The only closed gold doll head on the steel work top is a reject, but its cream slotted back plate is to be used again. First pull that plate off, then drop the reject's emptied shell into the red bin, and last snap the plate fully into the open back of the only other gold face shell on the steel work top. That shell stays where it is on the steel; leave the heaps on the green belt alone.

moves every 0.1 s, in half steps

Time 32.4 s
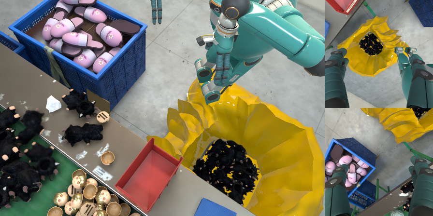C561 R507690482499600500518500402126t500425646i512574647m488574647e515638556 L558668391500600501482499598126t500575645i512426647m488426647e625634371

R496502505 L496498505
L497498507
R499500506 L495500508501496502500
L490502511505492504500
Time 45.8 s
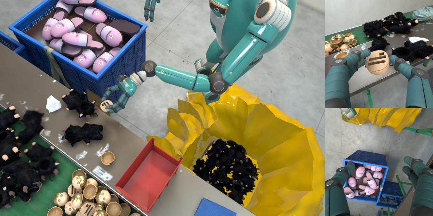C561 R506690482499600500461500408101t500439646i512558647m488558647e516636556 L461739392423534447450518585044t500531646i512475646m488465647e577721409

R499500506498584501500t500506500i500489500m500489500 L534474530497536499500t500495499i500499500e566500440
R499500506500584500500t500506500i500488500m500488500 L534472530497536499500t500492498i500502499m500512498e561490439
R497502507499584498500t500507500i500489500m500489500 L534476530497536499500t500487497i500506499m500515497e558480439
R496502505499584498500t500508500i500496500m500496500 L533476533498538501500t500485496i500507498m500517496e554470439
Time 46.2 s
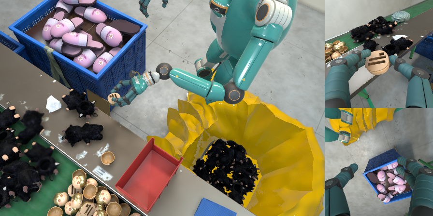C561 R507690482499600500414499449080t500447646i512544647m488544647e516634557 L469734399411534469475520595042t500530645i512477645m488465647e591719396

R494502506500584500500t500508500i500496500m500496500 L532474534498538501500t500486497i500505499
R499498498500574500500t500508500 L533474533497538499500t500490498i500501500m500514498
R500494488500554500500t500507500i500490499m500490499e506484484 L533476533497536499500t500493499i500497501m500512498
R500492481500540500500t500500499i500499500m500499500e508484476 L532476534497536499500t500496499i500495501m500511498
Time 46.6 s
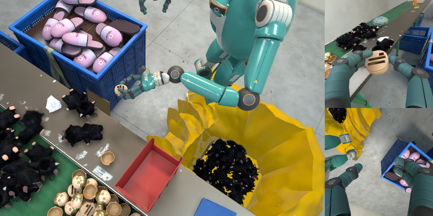C561 R507689479499600500400499496065t500457646i512538646m488538646e517631555 L477729406406533494502521598041t500530646i512479645m488464647e601710383

R499492479500536500500t500503500i500499500m500499500e507490474 L532476534497538499500t500497499i500495501m500509498
R496492479499536498500t500501500i500504500m500504500e507492474 L533474536497538499500t500497499i500496501m500508499
R498492478497536499500 L534478538497536499500t500495499m500510499
R500490478498536501500i500502500m500502500 L533476540497538499500t500490498i500502500m500513498
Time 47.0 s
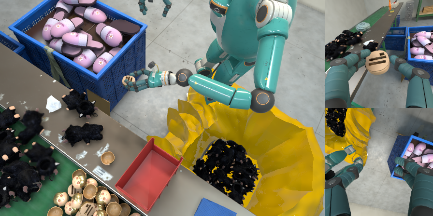C561 R507687473500600500403500523067t500457646i512541646m488541646e519629549 L486724414408533520529523593044t500532646i512475646m488466647e607696373

R499492479500536500500 L531474540497538499500t500485496i500507498m500516497
R499492479500536500500 L532476541497538499500t500484496i500507498m500517497
R497492481499536498500 L534478545496538498500t500487497i500504499m500515497
R497492481499536498500 L533478548496538498500t500491498i500499500m500513497
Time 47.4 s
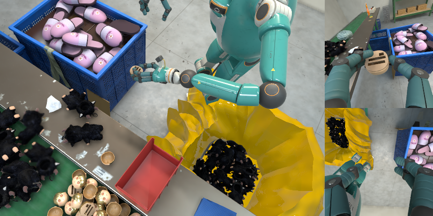C561 R508685468500600500413500549067t500457646i512542647m488542647e521628543 L494719423417535544554525581039t500529645i512481644m488464647e606676367

R496492479500536500500 L534478549497536499500t500494499i500496501m500512498
R498490478500536500500 L536478553497536499500t500496499i500494501m500510498
R499490479500536500500 L535480558497538499500t500497500m500509499
R498492482500534500500e515490476 L534476564496538498500t500496499i500497501
